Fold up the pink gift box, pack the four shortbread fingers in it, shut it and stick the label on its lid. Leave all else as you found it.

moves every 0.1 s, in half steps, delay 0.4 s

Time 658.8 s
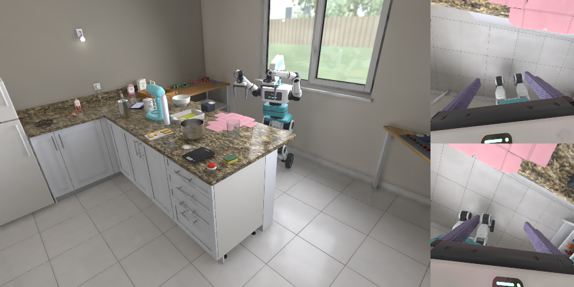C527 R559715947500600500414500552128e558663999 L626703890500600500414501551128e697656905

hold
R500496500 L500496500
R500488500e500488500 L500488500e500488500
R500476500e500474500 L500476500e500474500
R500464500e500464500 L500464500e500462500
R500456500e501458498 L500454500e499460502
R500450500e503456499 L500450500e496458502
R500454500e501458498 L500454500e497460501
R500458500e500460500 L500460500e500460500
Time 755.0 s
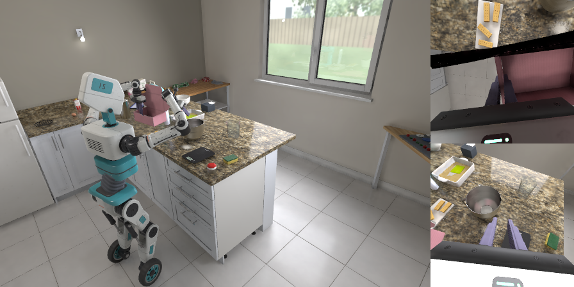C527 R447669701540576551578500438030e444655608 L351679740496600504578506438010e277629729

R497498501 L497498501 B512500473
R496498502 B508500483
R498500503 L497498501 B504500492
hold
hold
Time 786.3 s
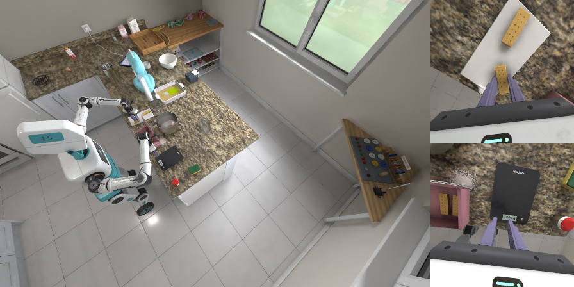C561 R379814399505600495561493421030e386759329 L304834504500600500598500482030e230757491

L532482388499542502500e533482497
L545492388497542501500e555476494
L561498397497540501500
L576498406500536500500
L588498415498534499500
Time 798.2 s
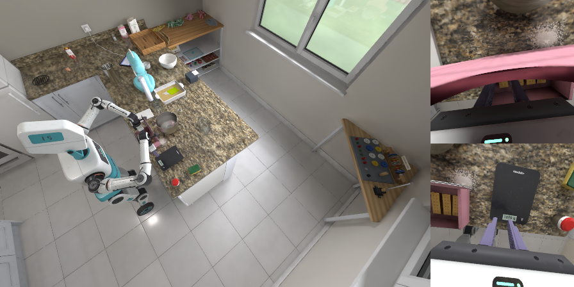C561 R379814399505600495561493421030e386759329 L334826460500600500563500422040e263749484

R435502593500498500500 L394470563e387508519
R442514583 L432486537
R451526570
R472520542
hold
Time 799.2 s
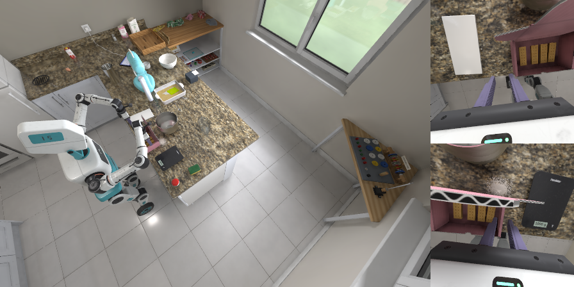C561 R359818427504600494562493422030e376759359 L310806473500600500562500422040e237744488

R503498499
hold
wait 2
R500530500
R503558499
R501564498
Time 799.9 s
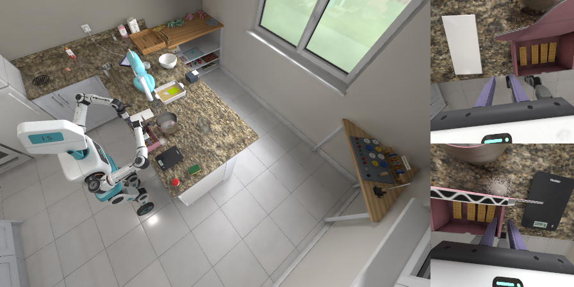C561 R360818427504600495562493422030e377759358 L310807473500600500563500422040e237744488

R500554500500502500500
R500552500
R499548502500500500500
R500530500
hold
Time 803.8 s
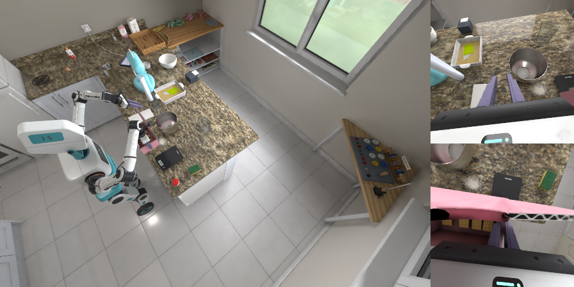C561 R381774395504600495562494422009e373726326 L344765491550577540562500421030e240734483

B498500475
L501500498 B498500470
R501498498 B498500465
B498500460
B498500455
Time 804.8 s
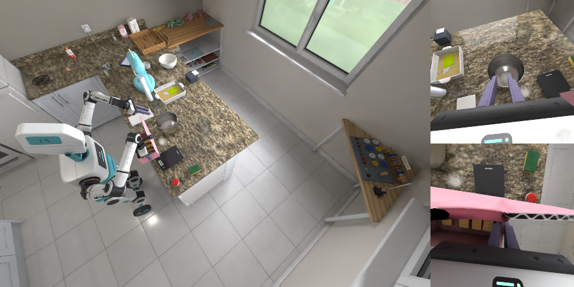C561 R384774367502600495543494410009e362726301 L369765469558577528543500410030e266734484

B496500431
B496500427
R499500497 B496500424
B495500422
R500498500 B495501420
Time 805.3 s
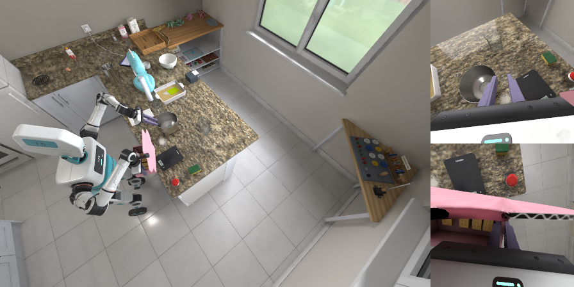C561 R380774337501600494520494402009e343726278 L390765440563577513520500402030e294734479

L498500499 B495501418
B495500417
B495500416
B495500415
B495501415
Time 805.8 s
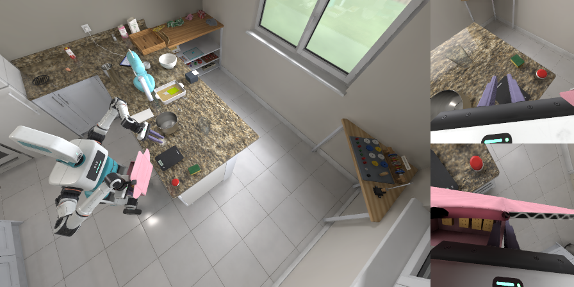C561 R366774301499600494490494401009e313726256 L406765397564577494490500401030e326734463

B495501415
B495500415
B495500416
B495500417
B495501419
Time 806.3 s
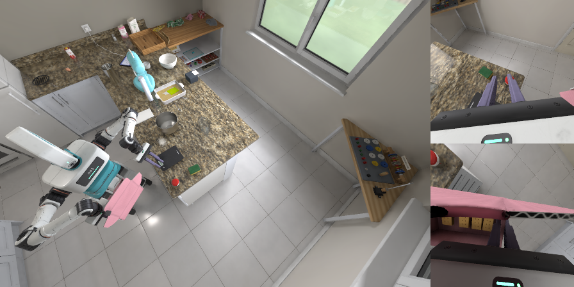C561 R340774270498600495459494409009e275726245 L408765348558577474458500409030e353734436

B495500421
B495500423
B495500425
B495501428
B496501431
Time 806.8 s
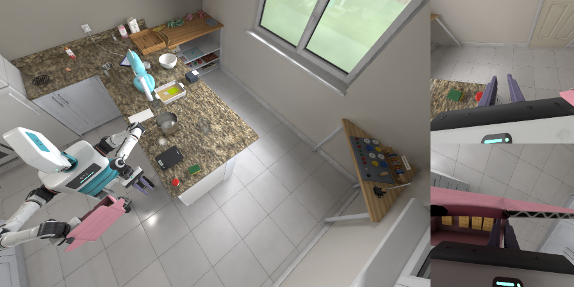C561 R306774250496600496433494426009e236726245 L394765302547577457432500426030e370734403

B496500435
B497500439
B497500443
B497500447
B497500452
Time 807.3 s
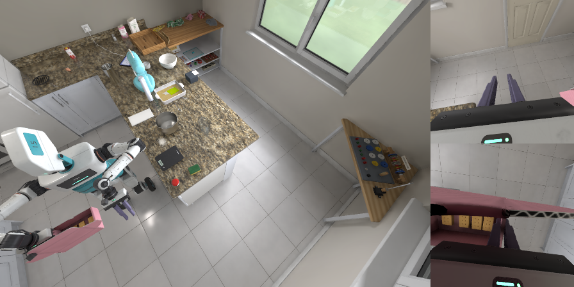C561 R272774241495600497416494447009e204726256 L372765268534577446415500447030e375734372

R502498501 B497500457
L502500501 B497500461
B498500466
B499500472
R502500501 L502500501 B499500477
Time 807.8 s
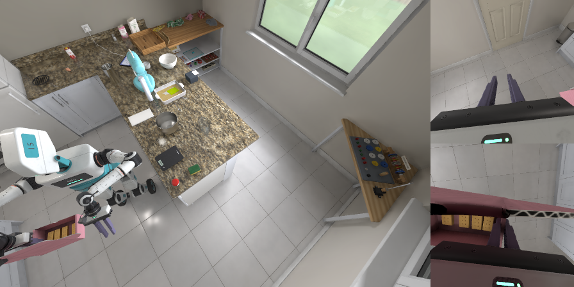C561 R248774240495600498407494464009e184726268 L350765247523577440406500465030e374734349

B499500483
R502498501 L501498503 B499500488
B499500494
B500500499
B503500503
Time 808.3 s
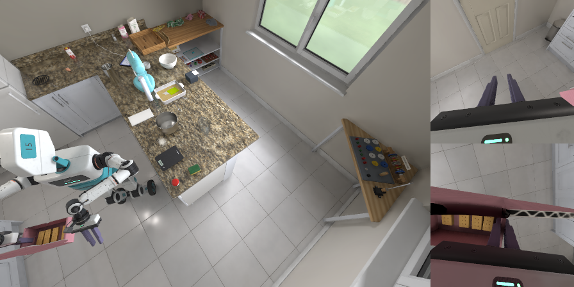C561 R235774242494600499404494474009e174726276 L338765238516577438403500475030e372734337

B507500505
L501502498 B511500508
L501502498500498500500 B515500510
B519500513
B522501516
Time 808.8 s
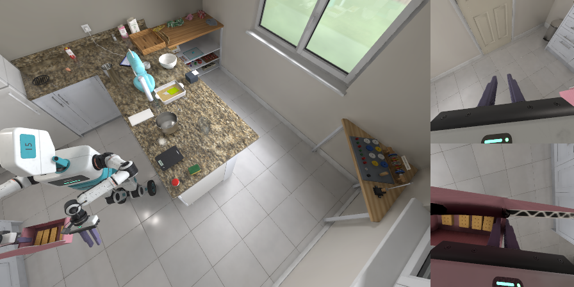C561 R235774241494600499404494474009e174726275 L338765238516577438403500475030e372734336

B525501518
B528501521
R503500499 L502500501 B532500523
R503500499 B535500526
B539501528
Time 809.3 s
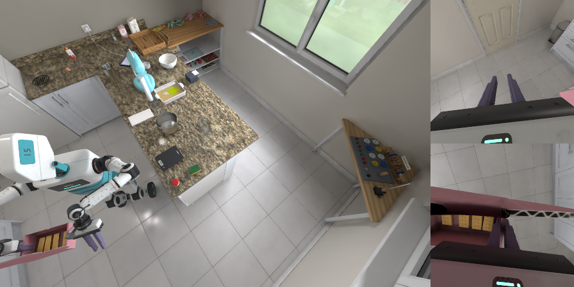C561 R245774230494600498405494469009e182726261 L348765232520577439405500469030e377734332

B542502530
B545502532
B547501535
B550501537
B553502539
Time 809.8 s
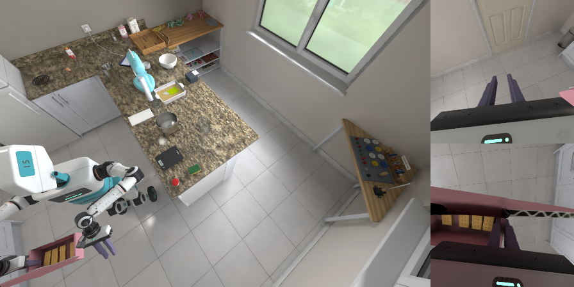C561 R264774212495600498409494460009e199726236 L367765224526577441409500460030e385734326

B556502541
B558502542
B561503544
B563503546
B565503547
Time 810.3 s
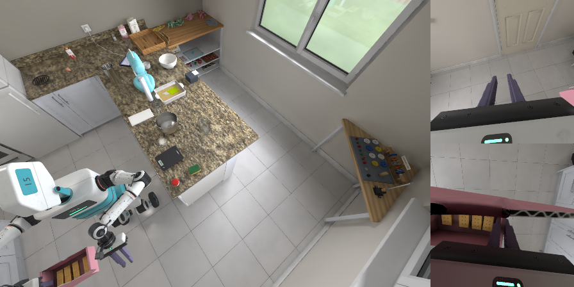C561 R295774189495600497415494447009e227726203 L395765215534577446415500447030e398734319

B566503548
B568503550
B569503551
B571503552
B572504552
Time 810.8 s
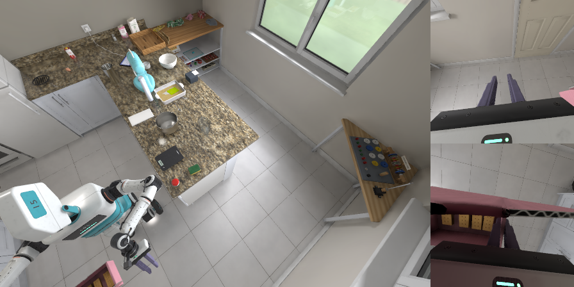C561 R337774167495600496426494433009e268726169 L430765210543577452426500433030e415734314

L502500501 B573504553
B574504554
B575503555
R502498501501500498500 B575504555
B576504555
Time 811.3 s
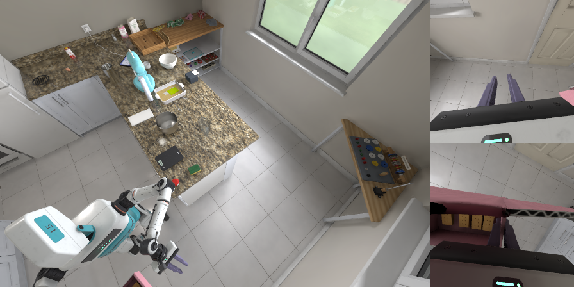C561 R388774151496600496441494420009e319726140 L471765213552577462441500420030e436734311

R501498503 B576504555
B576504555
B575504555
L499500502 B575504555
B574503555
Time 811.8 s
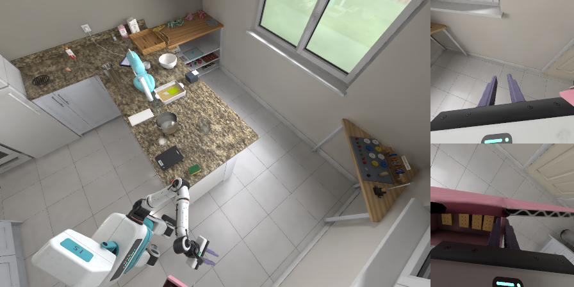C561 R444774146498600495459494409009e379726121 L512765224559577474459500409030e457734312

B573503554
B573503553
B572504552
B570504551
B569503550
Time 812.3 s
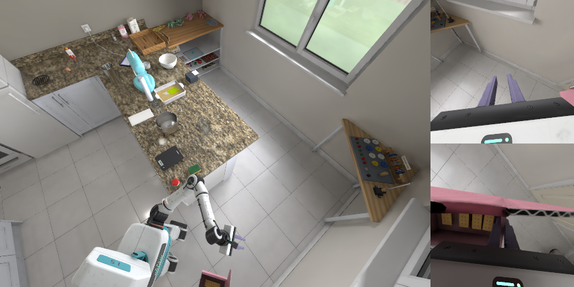C561 R500774153499600495479494402009e442726115 L550765243563577487479500402030e478734318

B567503549
B565503548
B563503546
B562502545
B560502543
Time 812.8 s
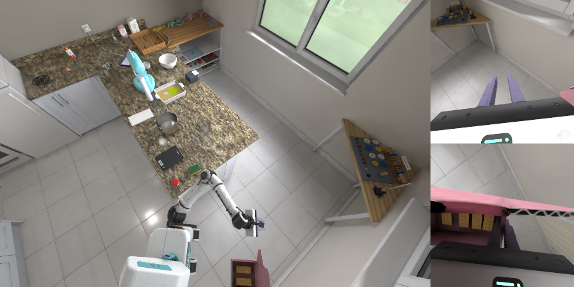C561 R549774170500600494498494400009e500726121 L581765268564577499498500400030e496734328

B557502541
B554502540
B551502538
B549502536
B546501533
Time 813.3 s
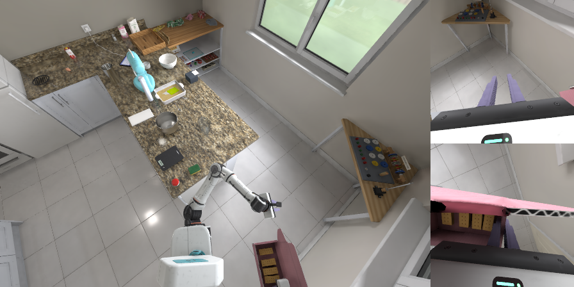C561 R589774191501600494515494401009e548726135 L604765294563577510515500401030e510734338

B543501531
B540501529
R498498499 B537501527
L500500500 B534501525
B530501522
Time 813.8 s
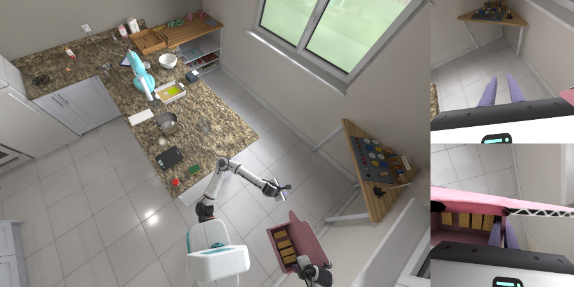C561 R617774214501600494528494404009e584726152 L618765317562577518528500404030e519734348

B526500519
B523500517
L499498497 B520500515
R498498499 B516500512
B512500509
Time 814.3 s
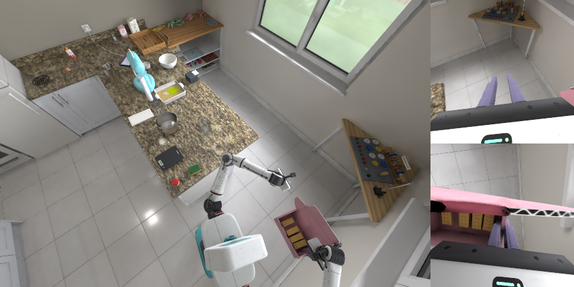C561 R635774230502600495537494407009e607726166 L626765333560577524537500407030e525734356

B509500506
B506500504
hold
hold
hold
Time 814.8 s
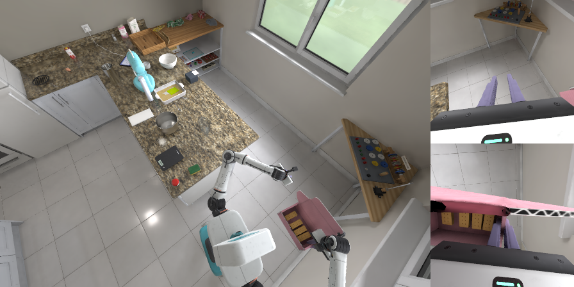C561 R642774238502600495541494409009e618726173 L630765341559577526540500409030e527734359

hold
R502500501
hold
hold
hold
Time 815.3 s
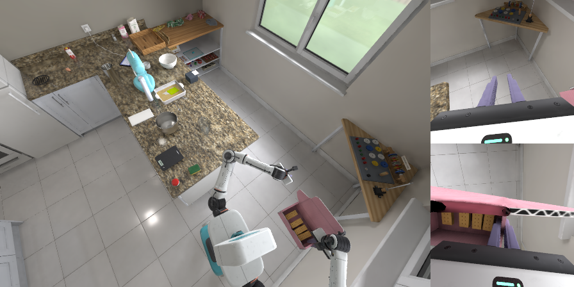C561 R642774239502600495541494409009e618726174 L630765341559577526541500409030e527734359

B502500501
B506500502
B511500503
B517500505
B522500508
B527500510
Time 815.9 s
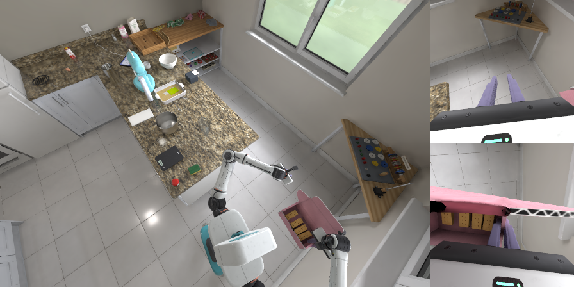C561 R643774240502600495541494409009e620726174 L630765342559577527541500409030e528734360

B532500511
B538501512
B542501513
B546501515
B550501517
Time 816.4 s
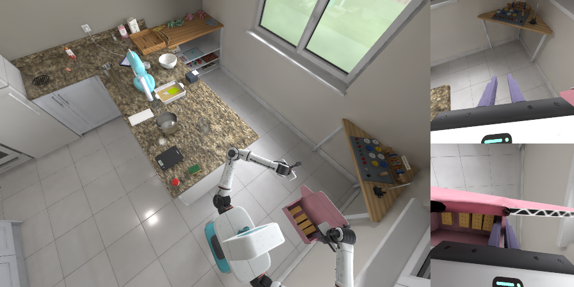C561 R655774249503600495544494410009e633726183 L639765351558577528544500410030e536734365

B554501518
B557501519
B561501520
L499500502 B564501521
B566501522
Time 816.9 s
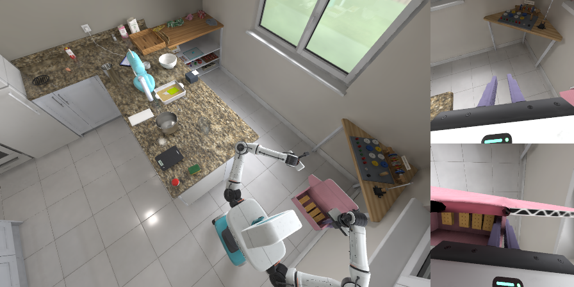C561 R677774268503600495549494413009e659726201 L655765369556577532549500413030e551734378

B568501523
B570501524
B572502524
B573502524
B574502524
